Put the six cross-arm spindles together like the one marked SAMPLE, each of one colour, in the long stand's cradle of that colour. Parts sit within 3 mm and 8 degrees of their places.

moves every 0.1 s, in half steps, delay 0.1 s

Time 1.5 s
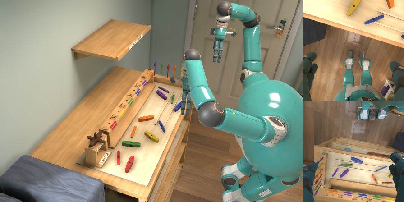C536 R595672597500600501488501401126t500425646i512574647m488574647e648642641 L552702527500600500512500599126t500575645i512426647m488426647e562664456

hold
R502494499e512488492 L500492500e496504501
R504478499501500502500e532464476 L502476499501500502500e492502507
R506458498e543442466 L504458501e493492509
R506446498501500502500e534436471 L504446501501500502500e498480511
R504446501501500502500e522442484 L502444499e504472511
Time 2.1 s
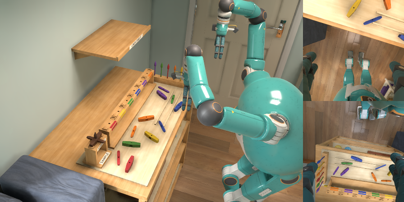C536 R596665597499600501488501401126t500425646i512574647m488574647e653635637 L552695527499600500512500599126t500575645i512426647m488426647e561664457

R501454502e512448492 L500452500e507470508
R498460501e507450495 L500462500e509470507
R496466499e505450496 L498470501e512472504
R492482501499500498500e503452497 L496486499499500498500e514480504
R490500501499500496500e496474499 L494504500499500496500e503500503
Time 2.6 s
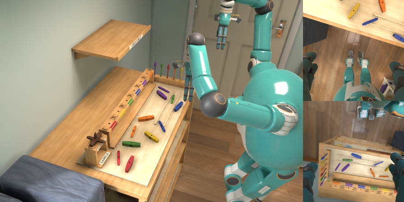C536 R596653597498600502488501401126t500425646i512574647m488574647e657620634 L552683527499600500512500599126t500575645i512426647m488426647e564655459

Le497512503
R496506501
hold
hold
L502498499
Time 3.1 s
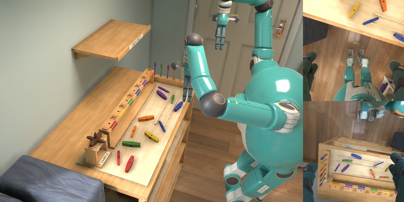C536 R595654597500600501488501401126t500425646i512574647m488574647e656617634 L551684527500600500512500599126t500575645i512426647m488426647e564656460

R500498500 B503503500
B507508500
B511514500
B515519500
B519524500
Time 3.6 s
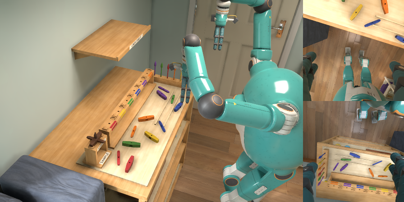C536 R591654594500600501488501401126t500425646i512574647m488574647e654617631 L548684524500600500512500599126t500575645i512426647m488426647e561656457

B523527500
B526530500
B528533500
B529535500
B529536500
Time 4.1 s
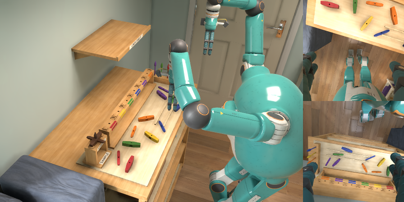C536 R575654579500600501488501401126t500425646i512574647m488574647e639617617 L532684509500600500512500599126t500575645i512426647m488426647e546656443

B530536500
B529535500
B528534500
B526532500
B524528499
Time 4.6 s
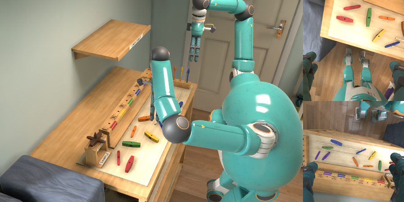C536 R557654562500600501488501401126t500425646i512574647m488574647e621617600 L514684491500600500512500599126t500575645i512426647m488426647e528656426

B520524500
B516520500
B513515500
B509510500
B504505500
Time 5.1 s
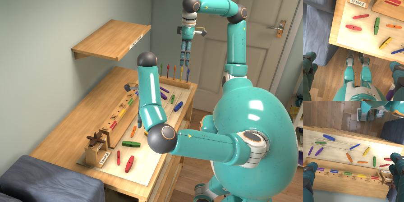C536 R547654551500600501488501401126t500425646i512574647m488574647e609617588 L503684481500600500512500599126t500575645i512426647m488426647e516656415

hold
hold
hold
R499500503
R497500510
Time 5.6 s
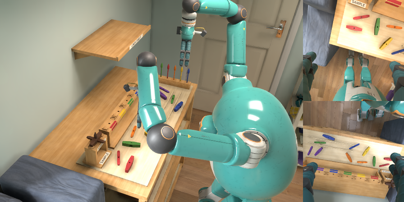C536 R546654552500600501488501401126t500425646i512574647m488574647e608617588 L503684481500600500512500599126t500575645i512426647m488426647e515656414

R500500517499502503500e511504507
R501502527499502504500e518506511
R502502535500500506500e520510516
R500504542500502506500e522514520
R501506551500502506500e525516523
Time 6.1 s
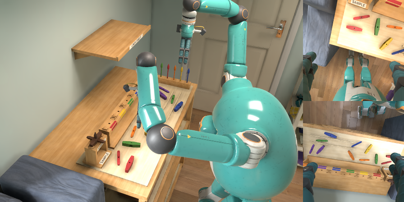C536 R546654558496600501487500401126t500425646i512574647m488574647e611618590 L503684481500600500512500599126t500575645i512426647m488426647e515656414

R503508556498500507500e526520527
R504512560498500507500e527524529
R505520562498500505500e526528531
R503524563498498505500e524532534
R503528563498496505500e523536535
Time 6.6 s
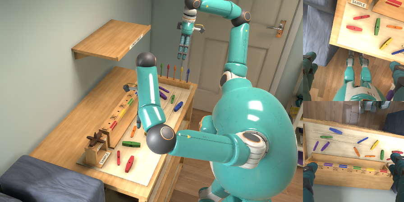C536 R547658574490600498487497401126t500425646i512574647m488574647e618625598 L503684481500600500512500599126t500575645i512426647m488426647e515656414

R502536561498492505500e519540536
R498544556497490503500e515542537
R496550550496488501500e508544535
R494554542496486501500e502546535
R491558535498482501500e495546535
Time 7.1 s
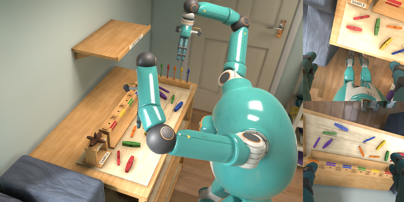C536 R546670589488599493496492400126t500425646i512574647m488574647e622636608 L503684481500600500512500599126t500575645i512426647m488426647e515656414

R488560525498478501500e490544533
R484564516499476498500e481544530
R482562508501474497500e474542528
R479560501501472497500e471538525
R479556495501472497500e469530519
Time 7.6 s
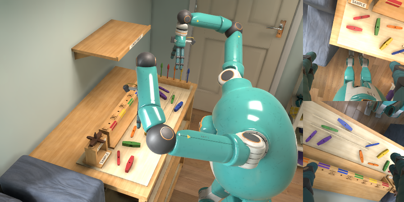C536 R542686594490599489518491402126t500425646i512574647m488574647e619648617 L503684481500600500512500599126t500575645i512426647m488426647e515656414

R479554488503470497500e465528516
R480548486506470498500e464524512
R481544481506470498500
R483538481506472498500
R485536480508472497500
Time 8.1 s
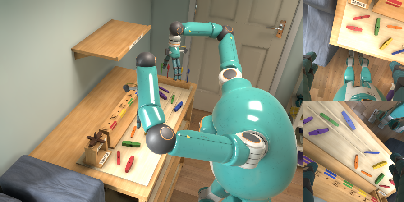C536 R537700590496600491545494411126t500425646i512574647m488574647e609655621 L503684481500600500512500599126t500575645i512426647m488426647e515656414

R486530484508474499500
R488526485508476499500e472502499
R490520484506480498500e476496498
R491514486506482498500e478496497
R494516489506486498500e480500498
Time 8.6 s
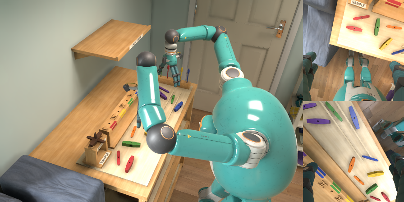C536 R533707586499600497564498423126t500425646i512574647m488574647e601657622 L503684481500600500512500599126t500575645i512426647m488426647e515656414

R495510493504490499500e489498499
R497506497502492499500
hold
hold
R500500500
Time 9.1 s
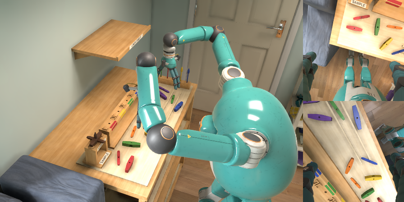C536 R532709585500600500570500428126t500425646i512574647m488574647e597656621 L503684481500600500512500599126t500575645i512426647m488426647e515656414

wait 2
R502502499t500505500i500495500m500495500 L497500486500498500500e505494483
R503504501500498500500t500512500i500488500m500488500 L495502466500496500500e514482461
R506508504t500511500i500489500m500489500 L499506437500492500500e529472431
R510514505501498502500t500510499i500490499m500490499 L508510413500490500500e547466403
R515522507t500507499i500489499m500489499 L518518392502488499500e563466389
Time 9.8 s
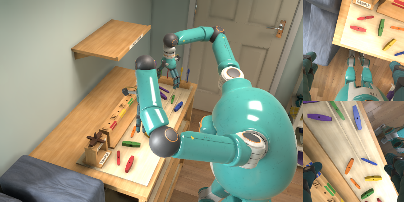C536 R533710585500600500570500429108t500436646i512562647m488562647e599657622 L502685471500600500508500600126t500575645i512426647m488426647e521650400

R516528509500496500500t500506500i500489500m500489500 L526524381502486499500e569490383
R517534513t500506500i500488500m500488500 L534522378500484500500e571510388
R522542514500496500500t500506500i500487500m500487500 L544522381499484498500e578518397
R525546517500496500500t500507500i500488500m500488500 L556518387499482498500e593514402
R525548517500496500500t500508500i500488500m500488500 L567516394500482500500e603512413
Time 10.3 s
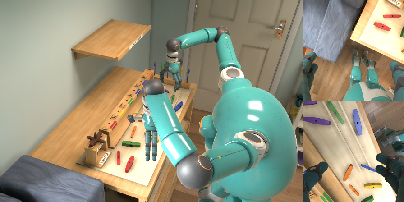C536 R538720588500600500573500431081t500446645i512544646m488544646e606658622 L511691439500600501494499600126t500575645i512426647m488426647e543651369

R527550516500496500500t500509500i500488500m500488500 L571512412498482501500e604508428
R527552518502494499500t500509500i500488500m500488500 L566510433497484499500
R526552519502494499500t500509500i500488500m500488500 L549504458499486498500
R524550519500494500500t500511500i500495500m500495500 L529500479499490498500
R525550517500494500500t500512500i500495500m500495500 L512500492
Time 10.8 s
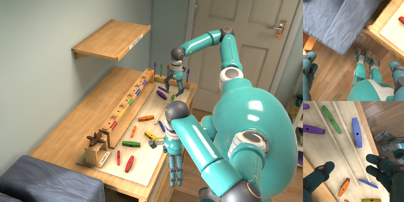C536 R546734593500600500576500435050t500459646i512527647m488527647e613658622 L528694420499600500479499598126t500575645i512426647m488426647e564653357

R525548517501494502500t500512500i500498500m500498500
R525546517501494502500t500503499i500497499m500497499 L500500500
R524542515500492500500t500512497i500489497m500489497
R519536512500492500500t500502500i500499500m500499500
R514530510500492500500t500511498i500494499m500494499
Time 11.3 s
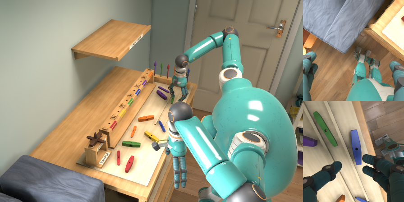C536 R552745597500600500580500440033t500472645i512522646m488522646e616657621 L529694420500600500478500598126t500575645i512426647m488426647e565653356

R511524507500492500500t500499502i500505502m500505502
R508518504500492500500t500499501i500504501m500504501
R503512503500492500500
R501508502
R500504500
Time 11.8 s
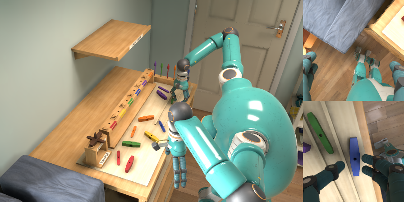C536 R554752599500600500584500446030t500476645i512523646m488523646e617657621 L529694420500600500478500598126t500575645i512426647m488426647e565653357

hold
hold
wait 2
R497500499 L499500498
hold
hold
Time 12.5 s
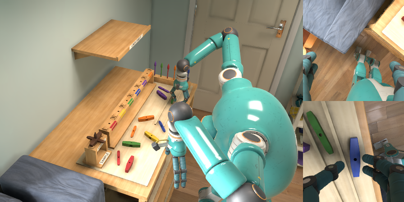C536 R554752599500600500585500447031t500475645i512524647m488524647e616658621 L529694419500600500478500598126t500575645i512426647m488426647e565653356

hold
R504512499502498499500
R506524498t500504500i500496500m500496500
R504530499t500505500i500495500m500495500
R502528499
R500516500t500505500i500495500m500495500
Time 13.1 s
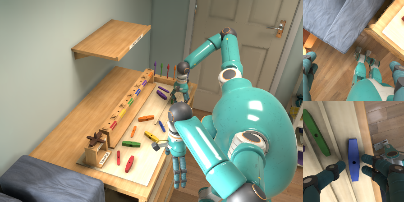C536 R555756598500600501585500447026t500478645i512521647m488521647e614658622 L529694419500600500478500598126t500575645i512426647m488426647e565653356

R500506500t500505500i500495500m500495500
Rt500502500i500498500m500498500
Rt500504498i500497499m500497499
Rt500509496i500494497m500494497
Rt500513494i500491496m500491496
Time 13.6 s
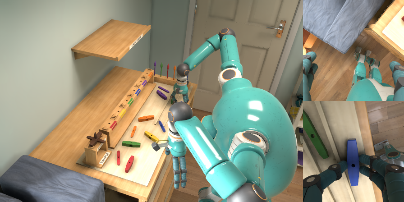C536 R555758598500600501585500447019t500481646i512517647m488517647e613659622 L529694419500600500478500598126t500575645i512426647m488426647e565653356

R500494500
R500486500500498500500t500512496i500491497m500491497
R487474500
R468462500500496500500i500490497
R443448501502494499500
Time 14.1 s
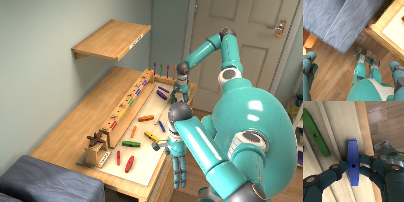C536 R554755598500600501585500448017t500483645i512517646m488517646e614658622 L529694419500600500478500598126t500575645i512426647m488426647e565653356

R420434502504492499500
R406430503502492499500
R396432504502492499500
R391436504504492499500e413504494
R389440503504492499500e404500487
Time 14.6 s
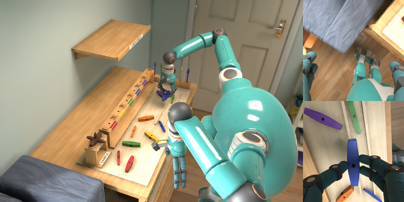C536 R532739599501600503589500454017t500483645i512517646m488517646e600661623 L529694419500600500478500598126t500575645i512426647m488426647e565653356

R383448505504490501500e402502479
R382460507502490499500e397504470
R388470507504492499500
R399480508504494501500i500489496m500493498
R424496507503494501500
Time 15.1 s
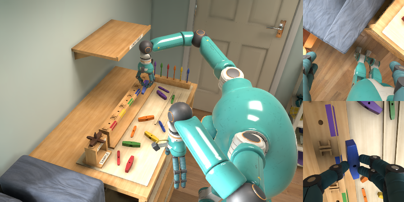C536 R501726601502600505592500461014t500484645i512517646m488515645e572662616 L528694419500600500478500598126t500575645i512426647m488426647e565653356

R451506506503496501500
R474508505503498501500
hold
Rt500506498i500494499m500495499
Rt500492504i500506504m500505503
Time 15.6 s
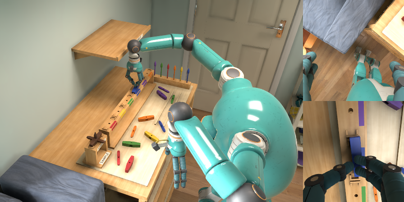C536 R489726602502600507594500465000t500494641i512507643m488508644e561664611 L529694419500600500478500598126t500575645i512426647m488426647e565653356

hold
hold
hold
hold
R502500499502498499500t500491500i500509500m500509500
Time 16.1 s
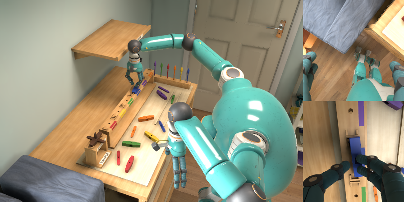C536 R489726602502600507593501465011t500486645i512513647m488513647e561664611 L529694419500600500478500598126t500575645i512426647m488426647e565653356

R504500501504496499500t500488500i500512500m500512500
R506500500506494498500
R508500499507494495500t500495500
R506500500507494495500
R504502501506496498500
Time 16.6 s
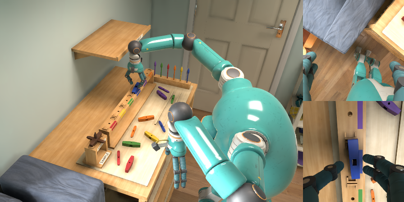C536 R490726602504599512595500469034t500474645i512525647m488525647e561664611 L529694419500600500478500598126t500575645i512426647m488426647e565653356

R504510499
R502520499
R500526500
R500524500
R500514500
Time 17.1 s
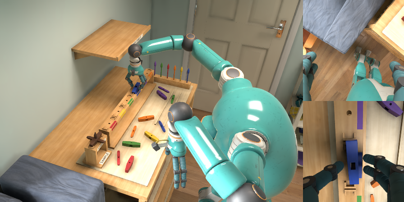C536 R491730602504599514595500470034t500474645i512525647m488525647e561665611 L529694419500600500478500598126t500575645i512426647m488426647e565653356

hold
hold
Rt500504500i500495500m500496500
Rt500511500i500489500m500489500
Rt500503499i500496499m500497499
Rt500502500i500497500m500497500
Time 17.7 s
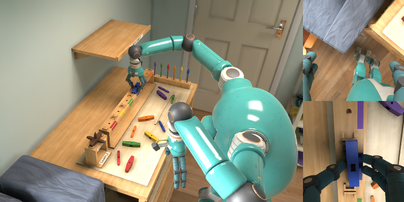C536 R491731602504599514595500470022t500480645i512519647m488519647e561665611 L529694419500600500478500598126t500575645i512426647m488426647e565653356

Rt500501500i500498500m500499500
Rt500506499i500494499m500495499
Rt500502500i500496500m500497500
Ri500498500m500499500
Rt500505498i500495498m500496499
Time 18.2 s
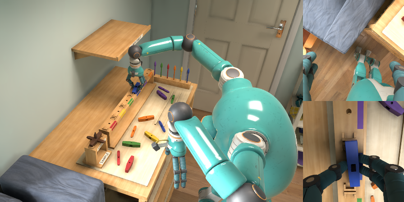C536 R491731602504599514595500470018t500482645i512516647m488517646e561665611 L529694419500600500478500598126t500575645i512426647m488426647e565653356

Rt500511496i500492497m500492497
Rt500512495i500491496m500491497
Rt500512496i500490497m500491497
hold
hold
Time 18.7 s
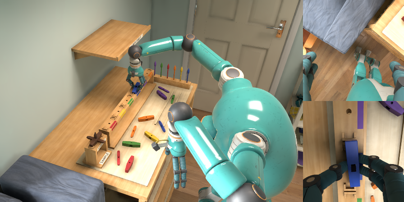C536 R491731602504599514595500470015t500483645i512515646m488516646e561665611 L529694419500600500478500598126t500575645i512426647m488426647e565653356

Ri500490496
hold
hold
hold
R500490500
R504482499500502500500
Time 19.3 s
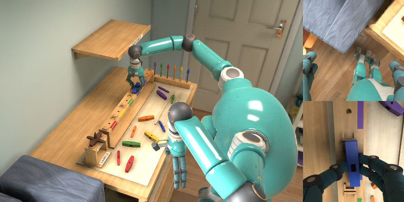C536 R491731602504599514595500470015t500483645i512515646m488516646e561665611 L529694419500600500478500598126t500575645i512426647m488426647e565653356

R520480495499514503500
R538486489497530503500
R567498481494546506500
R590518473493560509500
R595552474492570507500
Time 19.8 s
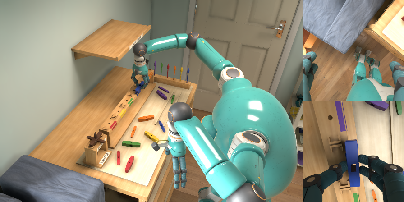C536 R499728599503599511587503450015t500483645i512515646m488516646e569663615 L528694419500600500478500598126t500575645i512426647m488426647e565653356

R583582478489574506500
R555598487489566504500
R530598494492554503500
R512578498494538502500e494516502
R504554501496522501500e491508499
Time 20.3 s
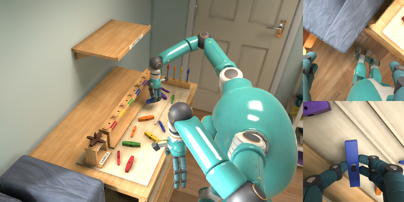C536 R518749594501600502543501410015t500483645i512515646m488516646e583666621 L529694419500600500478500598126t500575645i512426647m488426647e565653356

R500538500498510501500
R500530500t500509497i500493498m500494498
R500516500t500503499i500498499m500498499
Rt500499500i500501500m500501500
R500500500t500498500i500502500m500502500
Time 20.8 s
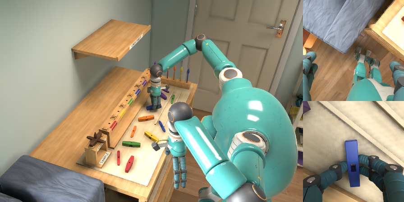C536 R518759594500600500533500406016t500483645i512515647m488516646e580669621 L528694419500600500478500598126t500575645i512426647m488426647e565653356

Rt500497500i500503500m500503500
Rt500496500i500504500m500504500
Rt500490500i500511500m500510500
Ri500510500m500509500
Rm500507500
Rt500497500
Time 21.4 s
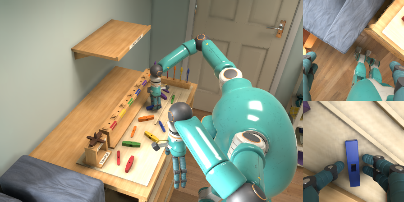C536 R518759594500600500534500406035t500473645i512525647m488525646e580669621 L529694419500600500478500598126t500575645i512426647m488426647e565653356

hold
Ri500501500
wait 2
R498496507500498500500
R496492512500496500500
R496494512500496500500
R495496510
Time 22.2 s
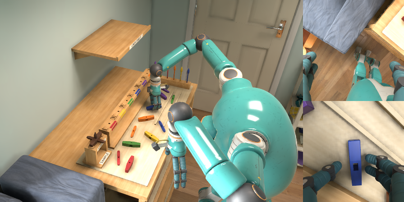C536 R518758596500600500535500406041t500470645i512529647m488529646e581668621 L529694419500600500478500598126t500575645i512426647m488426647e565653356

R496492512
R495486517
R492484520
R490488520
R491492522
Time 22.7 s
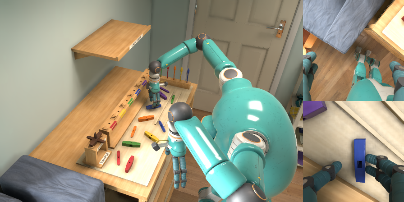C536 R516756599500600500536500407041t500470645i512529647m488529646e582668621 L529694419500600500478500598126t500575645i512426647m488426647e565653356

R494496519
R499494504
R505492490
R504492488
hold
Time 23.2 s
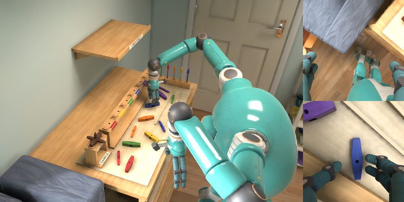C536 R515754602500600500536500407041t500470645i512529647m488529646e582667621 L529694419500600500478500598126t500575645i512426647m488426647e565653356

hold
hold
R499512498t500501500i500499500
R501522497t500504499i500496499m500497499
R501528497t500503500i500496500m500497500
